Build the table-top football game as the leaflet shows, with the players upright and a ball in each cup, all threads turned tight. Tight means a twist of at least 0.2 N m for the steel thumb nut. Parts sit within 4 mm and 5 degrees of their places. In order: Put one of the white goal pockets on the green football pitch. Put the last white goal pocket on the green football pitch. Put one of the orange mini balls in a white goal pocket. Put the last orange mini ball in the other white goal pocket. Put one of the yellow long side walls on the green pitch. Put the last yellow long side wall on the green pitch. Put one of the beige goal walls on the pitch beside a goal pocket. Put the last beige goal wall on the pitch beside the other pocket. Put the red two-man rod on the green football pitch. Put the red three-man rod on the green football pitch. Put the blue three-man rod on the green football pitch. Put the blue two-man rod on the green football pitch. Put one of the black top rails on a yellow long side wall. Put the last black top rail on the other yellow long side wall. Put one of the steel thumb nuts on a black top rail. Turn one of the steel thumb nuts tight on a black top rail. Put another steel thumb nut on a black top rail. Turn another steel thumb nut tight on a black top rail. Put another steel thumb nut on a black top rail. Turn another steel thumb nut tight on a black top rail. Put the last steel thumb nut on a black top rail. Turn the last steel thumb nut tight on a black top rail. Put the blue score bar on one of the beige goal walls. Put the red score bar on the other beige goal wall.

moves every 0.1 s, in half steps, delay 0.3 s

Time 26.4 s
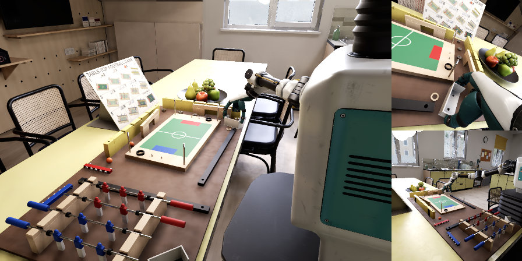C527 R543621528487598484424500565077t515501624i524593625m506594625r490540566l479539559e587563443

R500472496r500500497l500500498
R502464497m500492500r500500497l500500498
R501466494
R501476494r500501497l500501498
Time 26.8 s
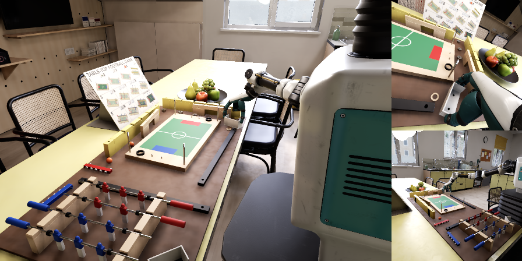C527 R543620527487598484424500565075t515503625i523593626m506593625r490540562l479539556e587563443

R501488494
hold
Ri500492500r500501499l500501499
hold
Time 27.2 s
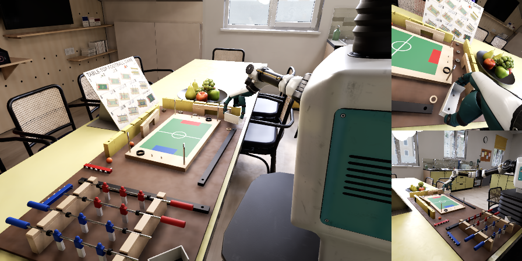C527 R543614528487598484424500565075t515503625i523593626m506593625r490540559l479540553e590560443

hold
Rr499501499l500501499
R502496492
hold
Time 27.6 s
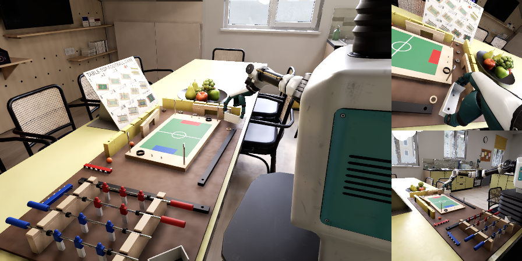C527 R543614528487598484424500565075t515503625i524593625m506593625r490541557l478541552e590560443

hold
hold
R500470496
R500442496
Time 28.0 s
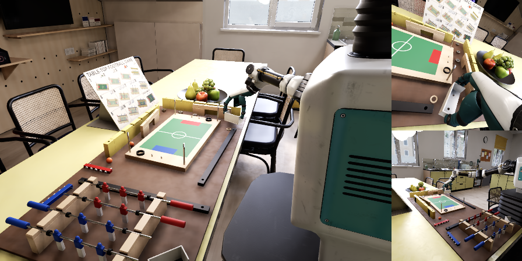C527 R543614527487598484424500565075t515503625i524593625m506593625r490542556l478542551e590560443

R501410494
R502392492
R501380494
R494378490
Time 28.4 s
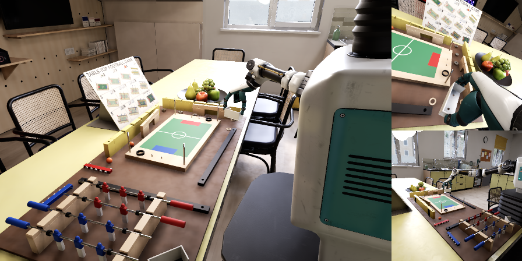C527 R543608527487598484424500565075t515503625i524593625m506593625r490542556l478542551e592558443

R472392476502496501500
R449414460502492501500
R425452445500488500500
R410484436499486502500
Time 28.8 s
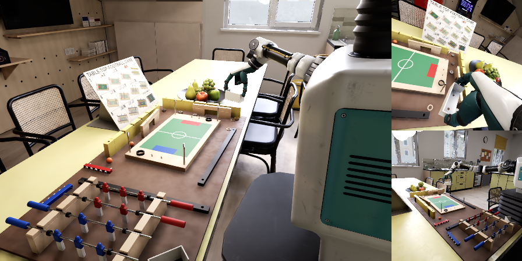C527 R542585527487598485424500565075t515503625i524593625m506593625r490542556l478542551e597547445

R401506431501484503500
R406512430502486501500
R409512429500486500500
R409512425499488502500
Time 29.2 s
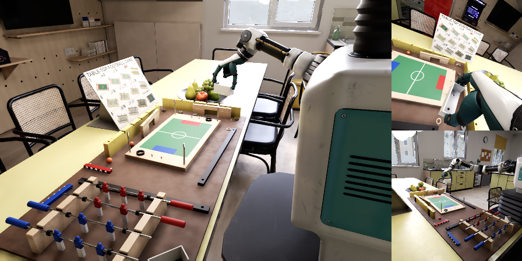C527 R526577516488598484419499558075t515503625i524593625m506593625r490542556l478542551e596546445

R410512423501488503500
R411512421502488501500
R415512419500488500500
R416512417500490500500
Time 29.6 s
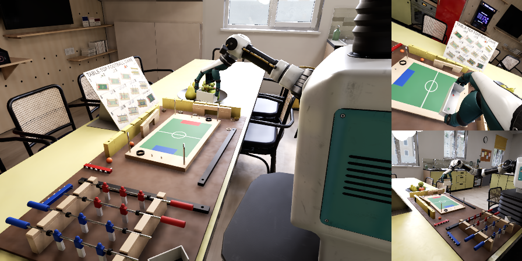C527 R507580502489598483414499551075t515503625i524593625m506593625r490542556l478542551e589557444

R419512414500490500500
R422512413500492500500
R426512411500492500500
R427514409498494499500
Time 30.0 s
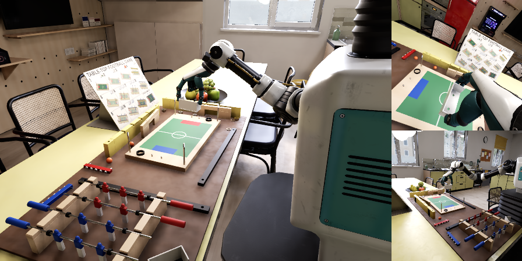C527 R490583486490598483410498544075t515503625i524593625m506593625r490542556l478542551e575571441

R429514406498494499500
R434516404
R439530407501498498500
R448546416499498497500
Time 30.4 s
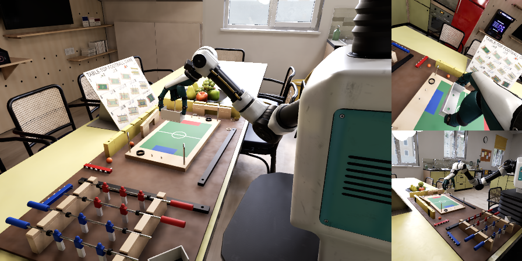C527 R474587468491598482408499540075t515503625i524593625m506593625r490542556l478542551e558583431

R466574442
R484592471
R499588490
R502562497t502515500r500501499
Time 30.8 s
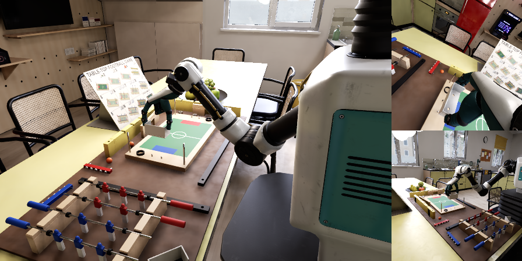C527 R463595450493598481407500538075t515503625i524593625m506593625r490542556l478542551e542593415

R501530498
R499508497
hold
hold
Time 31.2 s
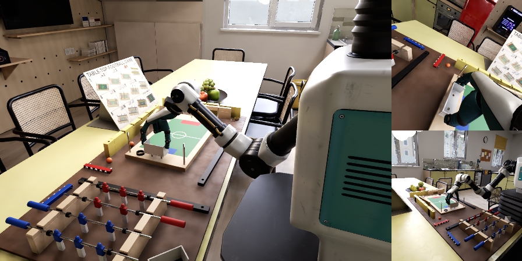C527 R462611448493598481407501538075t516503625i524593625m506593625r490542556l478542551e544600407

R501496498
hold
hold
R500496500
R499496502
Rt500516500
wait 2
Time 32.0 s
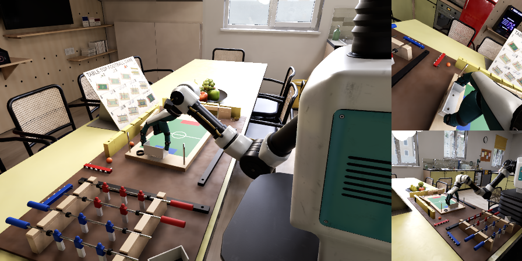C527 R462612448493598481407501538075t517503625i524593625m506593625r490543556l478542551e544600407

R502506497502498501500
R504514497502496501500
R504520497
R501516498
R499510497t499515500
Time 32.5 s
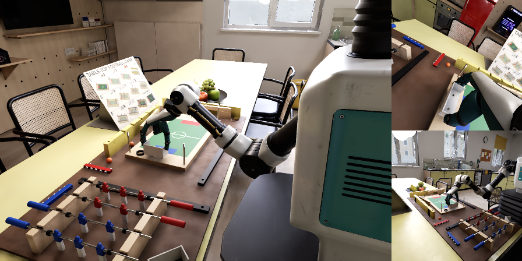C527 R461612449493598481407500538075t516503625i524593625m506593625r490543556l478542551e545600407

hold
hold
Rt500508500i500496500m500497500
Rt501500500i500501500m500500501
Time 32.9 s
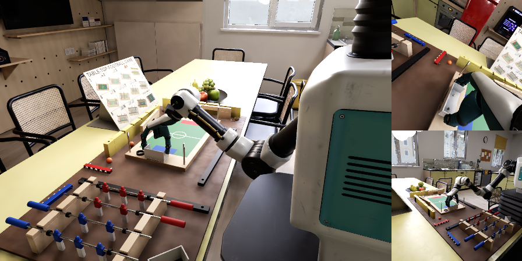C527 R462616449493598481407500536075t516502625i524593625m506593625r490543556l478542551e546601406

Rt500498500i500502500m500502500
Rt500496500i500504500m500504500
R502498497t499490500i500509500m500510500r500499502l500499501
Ri500506501m500509500r500498506l501498505
Ri500504500r500499504l500499503
Rr500499503l501499505
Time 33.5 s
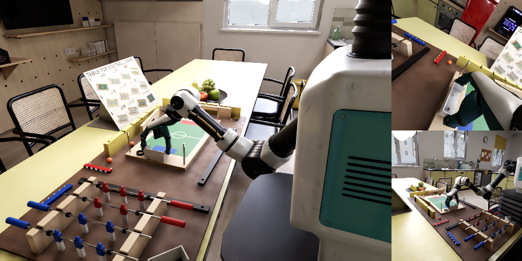C527 R462616449493598481407500536083t516498624i524596625m506596626r490543556l478542551e546601406

R501488498r500499505l501499504
R501474498
R499464497r500500504l500499502
R499462497l500500501
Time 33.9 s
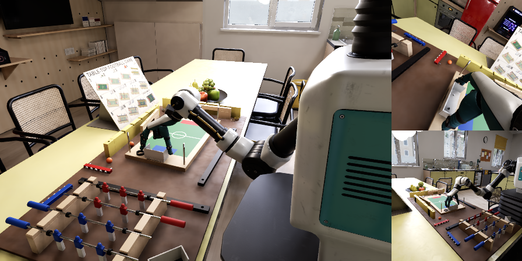C527 R462616449493598481407500536096t515491624i524602625m506604626r490541560l478540555e546601406

R501470498l500500501
R501482498
hold
hold
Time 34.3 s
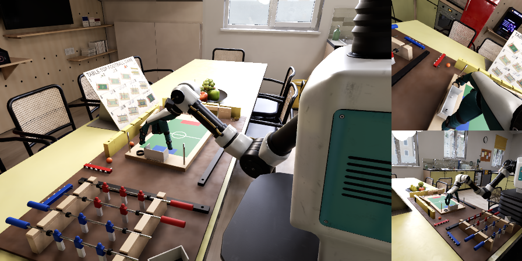C527 R462610449493598481407500536096t515491624i524603625m506604626r490540566l478539559e545600407

R511482497504510497500t500506501i500496500m500495500
R523464496506522494500t500512501i500490500m500489500
R537442495507536492500t499512500m500489500
R544432495508542490500t499510500i500494499m500489500
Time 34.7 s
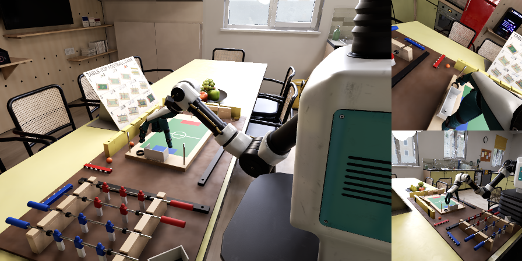C527 R462609449493598482407500537096t515491624i524602625m506604626r490540566l478539559e544599408

R540438495508540490500t500509499i500492499m500488500
R528456495507528492500t500511500i500490500m500488500
R516476495503516495500t500511500i500490500m500488500
R506488497502506497500t500511500i500489500m500488500
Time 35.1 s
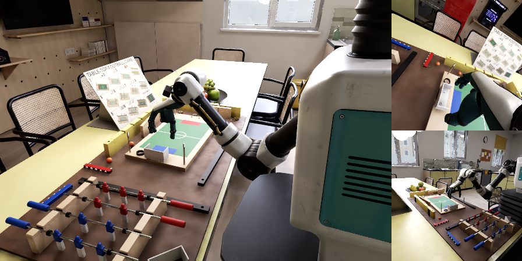C527 R469598449494599488419502559070t515505625i524591626m506590626r490540566l478539559e542600405

Rt500509500i500488500m500487500
R501496498t500509500i500488500m500487500
Rt500510500i500487500m500489500
Rt500510500i500493500m500494500
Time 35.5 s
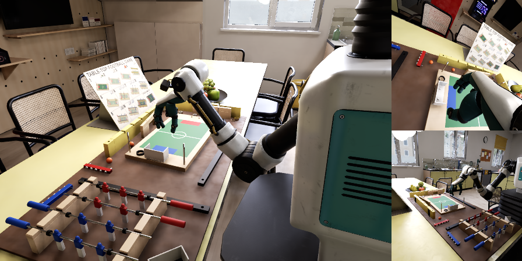C527 R472594449496600491426503567041t515519625i524577626m506574626r490540566l478539559e538600403

Rt500504500i500493500m500497500 B500501500
Rt500504500 B498504500
Rt500503499i499496499m500497499 B495510500
Rt501508497i499495498m500496498r500500498l501500498 B491518500
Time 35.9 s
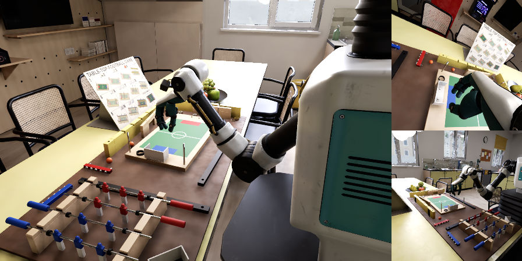C527 R472594449496600491425503567017t515530625i524564626m506561626r490540566l478539559e538600403

Rt500501500i500500499m500500499r500500501l501500500 B488526500
Ri501501501r500500501 B484533501
Rm500502501r500500501l500500501 B481538501
B479543501
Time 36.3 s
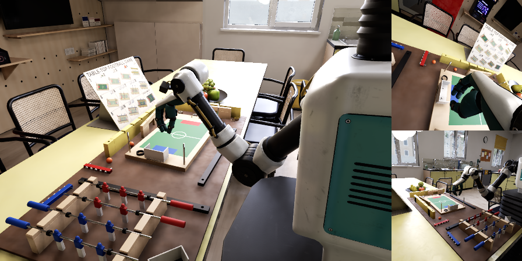C527 R472594443496599491425504567007t516536623i523558625m506558624r490540565l479539558e538600398

B477548500
B475551500
B474554501
B473557501
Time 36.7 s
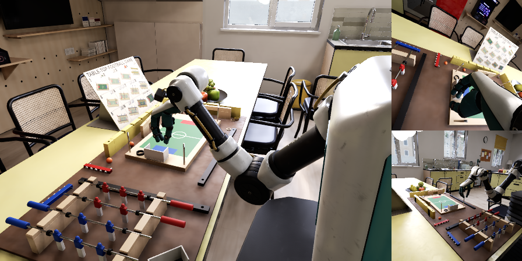C527 R471594427496600491425503566012t515533625i524560626m506560625r490540566l479539559e537600381

B472558501
B472558500
B472557501
B474554501
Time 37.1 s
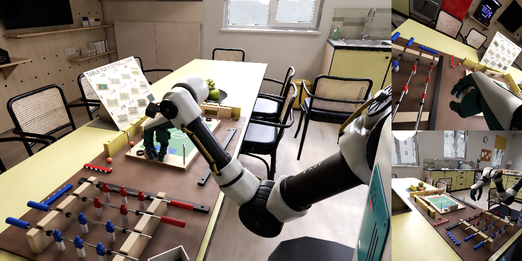C527 R470594399496600491425503566012t515533625i524560626m506560625r490540566l479539559e536600356

B475551501
B477548500
B479543500
B481539500
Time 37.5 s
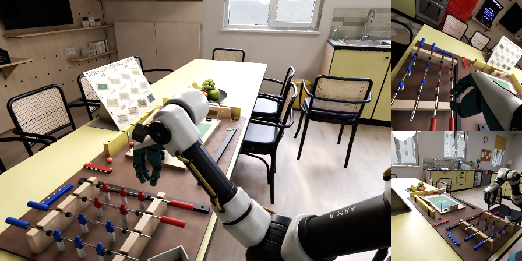C527 R468594372496600491425503566012t515533625i524560626m506560625r490540566l479539559e535600330

B485533501
B488527501
B491519500
B494511500
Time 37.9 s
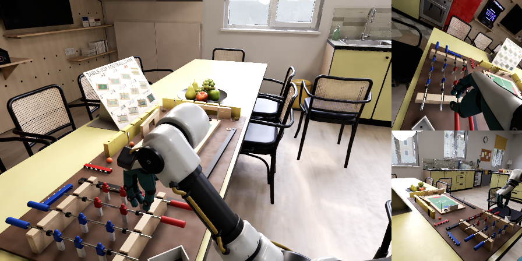C527 R468594353496600491425503566012t515533625i524560626m506560625r490540566l479539559e534600310

hold
hold
hold
hold
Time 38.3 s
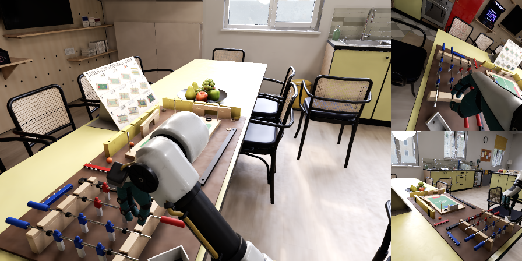C527 R467594345497600491425503566012t515533625i524560626m506560625r490540566l479539559e534600300

hold
hold
hold
hold
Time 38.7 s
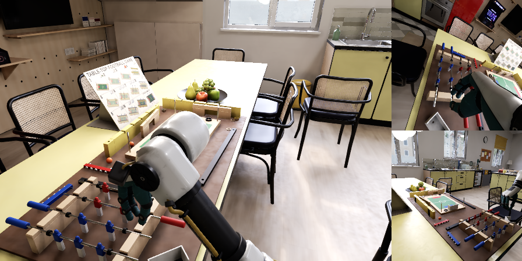C527 R467594345497600491425504566012t515533625i524560626m506560625r490540566l479539559e534600300

R504500497500502500500
R514516496503512499500
R528536495506524497500
R543560492508538493500
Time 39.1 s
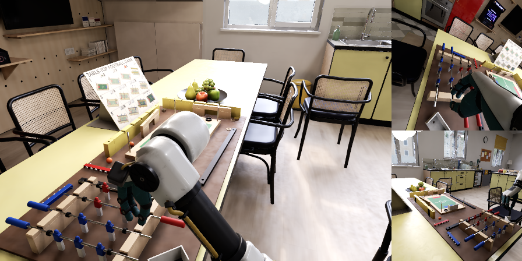C527 R467594345496600491425503566012t515533625i524560626m506560625r490540566l479539559e533600299

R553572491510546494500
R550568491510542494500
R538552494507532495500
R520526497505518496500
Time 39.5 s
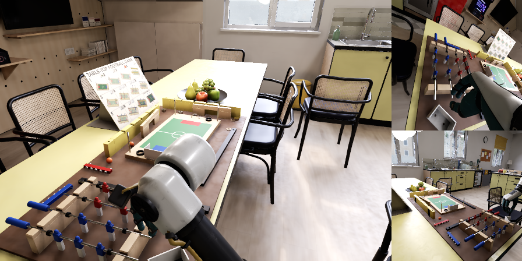C527 R474603344498600495439503579012t515533625i524560626m506560625r490540566l479539559e537604293

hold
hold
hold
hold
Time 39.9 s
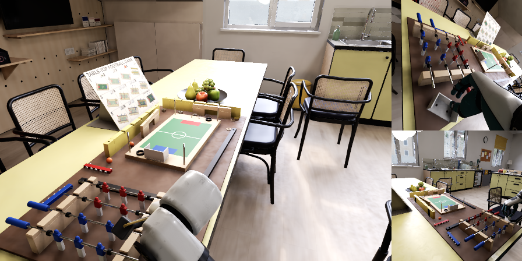C527 R480613344500600500456500590012t515533625i524560626m506560625r490540566l479539559e543610282

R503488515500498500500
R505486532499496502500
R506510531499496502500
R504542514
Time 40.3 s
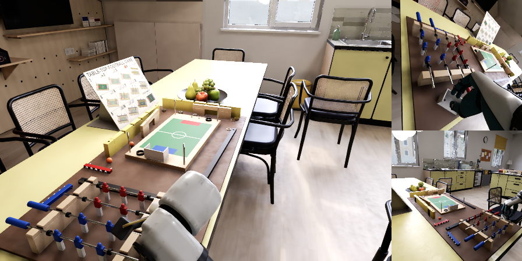C527 R480613344500600500456500590012t515533625i524560626m506560625r490540566l479539559e542610282

R502552501
R499540497
R502522497
R501506498
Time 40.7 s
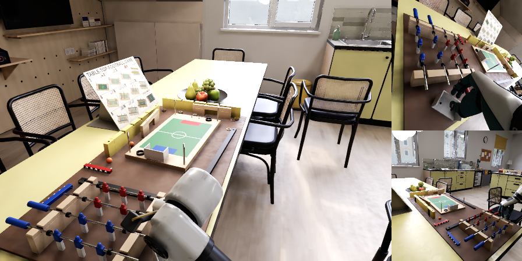C527 R481617350500600499454501589012t515533625i524560626m506560625r490540566l479539559e547609288

R501498498
Rt500506500i500493500m500495500
hold
Rt500506500i499492499m500495500
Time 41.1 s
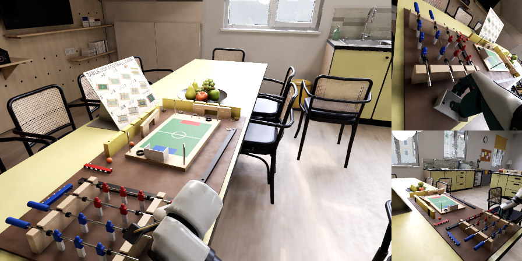C527 R481622349500600499454500589012t515533625i524560626m506560625r490540566l479539559e550610286

Rt500505500i499495499m500495500
R501494498t500501500i499498500m500497500
R501484498t501506498i499496499m500498499r500500499
R501472498t501512495i498494497m500496497r500500497l500500498
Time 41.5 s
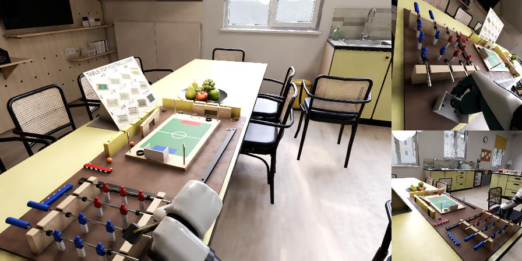C527 R481622349500600499454500589001t515538625i524553626m506555625r490540566l479539559e550610286

R501466498t502516493i498492496m499495496l501500497
R499466497t502515494r500500497
R499478497m499493497r500500497l501501497
Ri498492497r500500497
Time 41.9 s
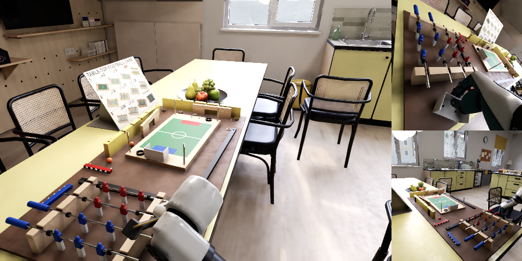C527 R481619349500600499454500589000t515539624i523552626m507554625r490540564l479539558e549610287

R502496497r500500497l500500498
Rr500501497l500500498
hold
R501486498r500501497l500501498
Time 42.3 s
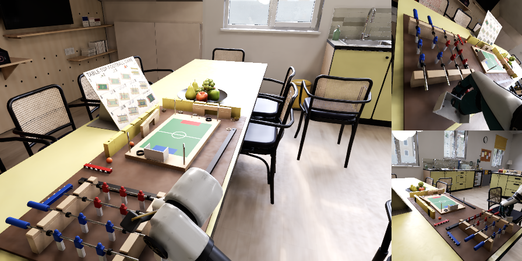C527 R481616349500600499454500589000t515540624i524552625m506554625r490540561l479540555e547609288

R502466501
R501442514501504498500
R502426533501510498500r500501499l500501499
R506424556502516501500
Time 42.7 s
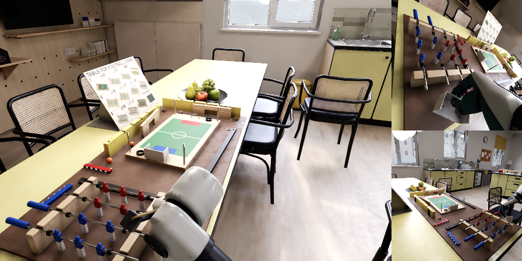C527 R481614349500600499454501589000t515540624i523552626m506554625r490541558l479540552e547609288

R510436577502522501500
R511450591503526499500r499501499
R511458595503530499500
R511460595503530499500
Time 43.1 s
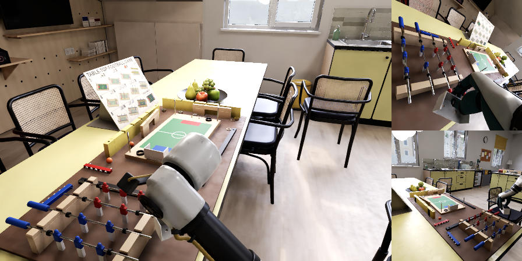C527 R482601358500600500461500592000t515540624i523552626m506554625r490542556l478541551e542604298

R511462595503528499500
R509462594503528499500
R510462593504528500500
R508466580504524500500
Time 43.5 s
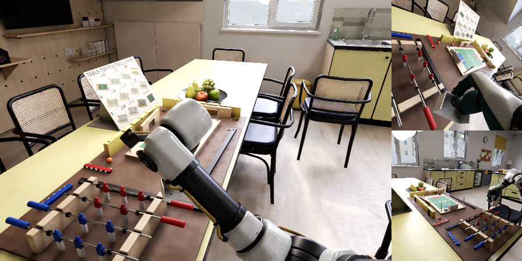C527 R484593378501600501481499598000t515540624i523552626m506554625r490542556l478542551e539594312

R509472562503518499500
R505482537502512501500
R503488515
hold
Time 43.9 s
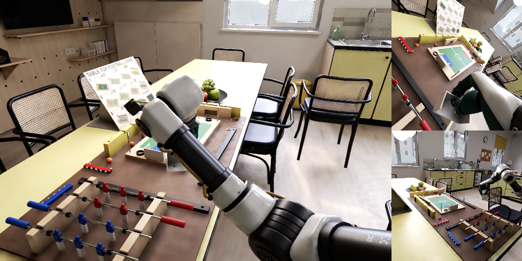C527 R486587396501600502499498600000t515540624i523552626m506554625r490542556l478542551e534583321

hold
hold
Rt501514495r500501500
B502496501
B504490502
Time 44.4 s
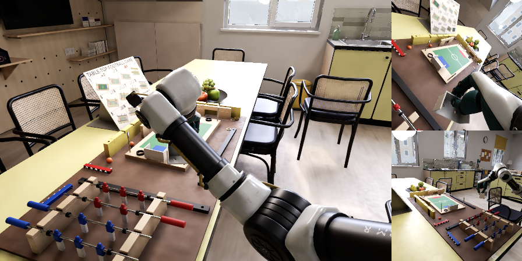C527 R486585400501600502503498600000t515540624i523552626m506554625r490542556l478542551e532579323

B507482503
B511475505
B514468506
B517462507
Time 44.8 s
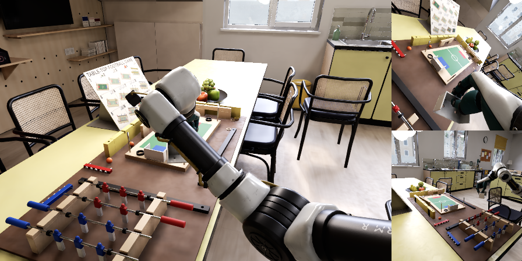C527 R486585402501600503502497600000t514540624i523552625m506554625r490543556l478542551e532579325

R500496496 B519456508
B522450510
B524445511
B526441511
